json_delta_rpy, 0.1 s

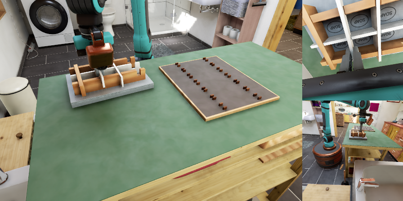R 708 -90 938, 0 0 -100, -45 89 0, 5. Base. Camera 1261 112 1253, -79 -4 -62, -5 100 0

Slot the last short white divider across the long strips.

{"arm": {"position": {"x": -0.1, "y": 0.1, "z": -2.3}, "grip": 0.00}}
